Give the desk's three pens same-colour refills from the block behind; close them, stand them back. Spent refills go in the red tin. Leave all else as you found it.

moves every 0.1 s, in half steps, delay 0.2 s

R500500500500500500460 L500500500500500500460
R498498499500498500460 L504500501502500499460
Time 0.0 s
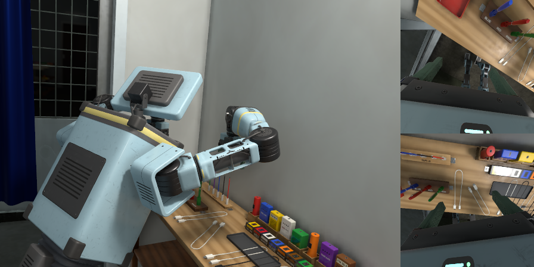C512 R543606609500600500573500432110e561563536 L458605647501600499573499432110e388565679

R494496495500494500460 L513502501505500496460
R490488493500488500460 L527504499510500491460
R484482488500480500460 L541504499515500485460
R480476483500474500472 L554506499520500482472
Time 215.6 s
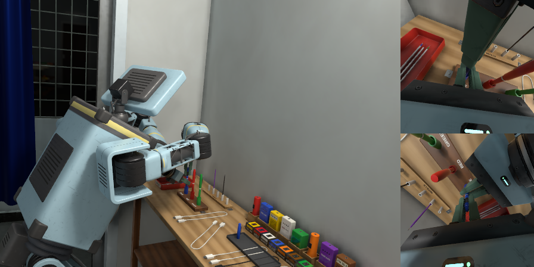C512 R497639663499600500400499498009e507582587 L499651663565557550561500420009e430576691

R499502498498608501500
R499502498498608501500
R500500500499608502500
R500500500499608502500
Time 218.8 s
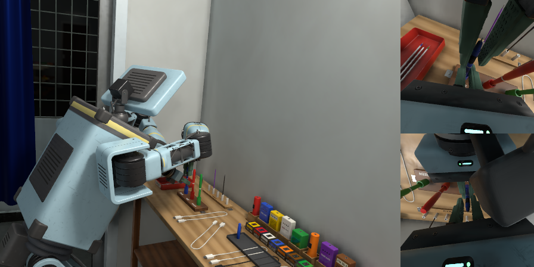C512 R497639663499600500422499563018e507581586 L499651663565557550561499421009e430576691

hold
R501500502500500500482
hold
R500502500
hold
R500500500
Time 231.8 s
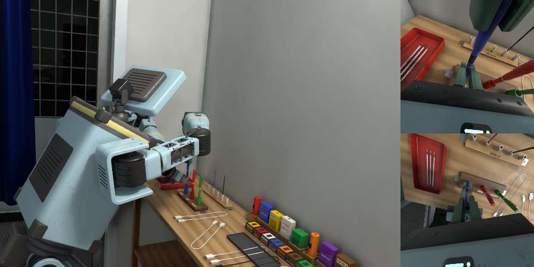C512 R497625662500600500584500446012e506578586 L499651663565557550561499421009e430576691

hold
hold
R500512500
R500526500
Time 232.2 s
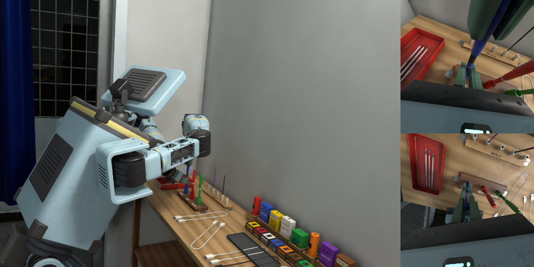C512 R497626663500600500584500446012e506579587 L499651663565557550561499421009e430576691

R500534500
R500538500
R500532500
R500526500
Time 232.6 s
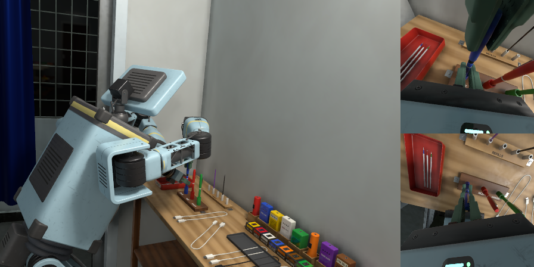C512 R497631663500600500584500446012e507582586 L499651663565557550561499421009e430576691

R500524500
R500530500
R500530500
R500530500
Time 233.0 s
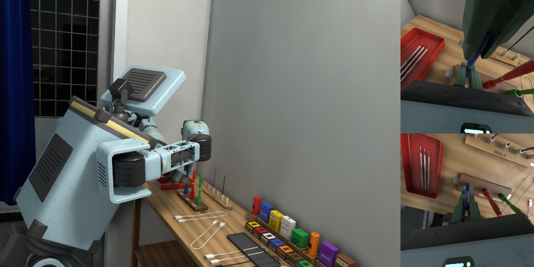C512 R497634662501600501584500446012e507584586 L499651663566557550561500421009e430576691

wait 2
R501520502
R501512502
R500502500
R500494500
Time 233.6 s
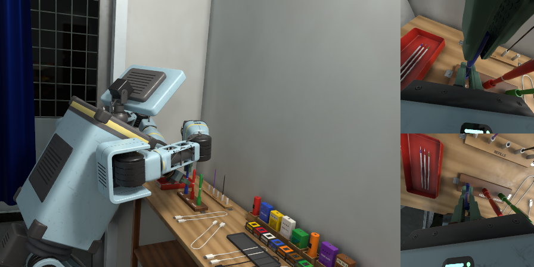C512 R497635662501600501584500446012e507584586 L499651663566557550561500421009e430576691

hold
R500492500
hold
hold
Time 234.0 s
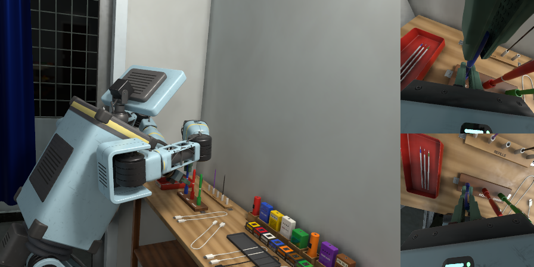C512 R497634663500600500584500446012e507584586 L499651663565557550561500421009e430576691

R500500500
R500502500500500500522 L499506502501500502525
R500502500
R500502500
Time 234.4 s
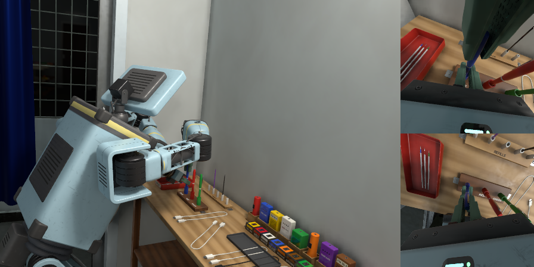C512 R497634663500600501584500446012e507583586 L499651663565557550561500421009e430575691

hold
R500500500 L499498498
R500488500 L494492493
R500470500 L483484486
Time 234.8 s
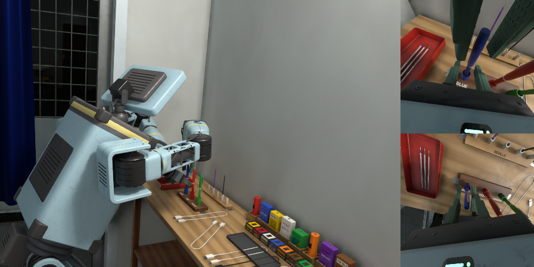C512 R497634663500600501584500446034e507584586 L498651664565557550561500421034e430576691

R500444500 L468470476499500502500
R501424496498500501536e493450498 L460454468495500506536e484462503
R508422471e514450477 L462440469487502514500e470442503
R520432440 L467434472484504523500e456434506
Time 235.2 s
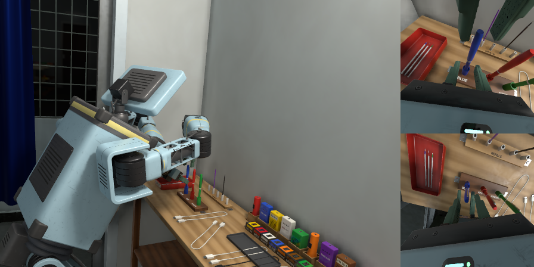C512 R497625663500600501584500446034e507580586 L493646660564559549561500420034e429574691

R531452418 L475438478482504526500e452442508
R534470407500500500500 L482448482481504522500e456456506
R532478408 L489464491486502517500
R529482415 L494478495493502510500
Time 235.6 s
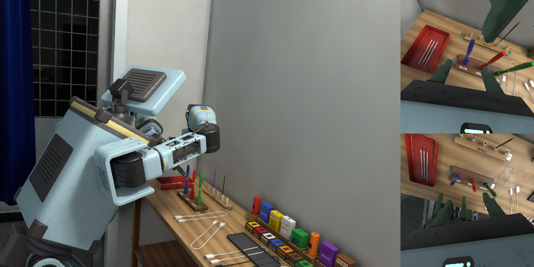C512 R502612649500600500584500446070e514571577 L487633654555573540558500419070e421561692

R522486438 L498490499497500505500
R512492463
R506498484
hold
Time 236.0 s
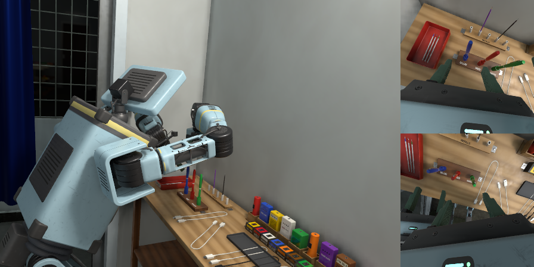C512 R507608633500600501584500446070e525570560 L485628653550579535557500418070e416556693

hold
hold
hold
hold
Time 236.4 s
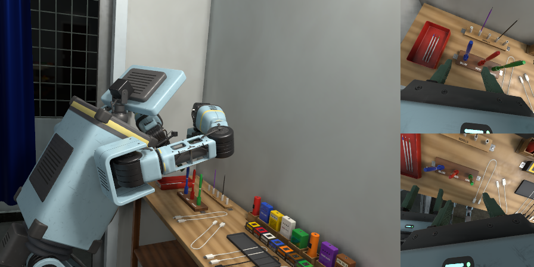C512 R508608632500600500584500446070e526570559 L485628653550579536558500418070e416556693

hold
hold
hold
hold
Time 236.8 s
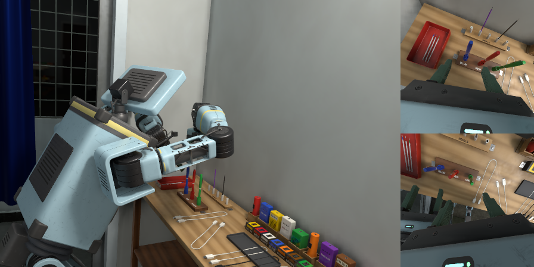C512 R508608632500600500584500446070e526570559 L485628653550579536558500418070e416557693

done
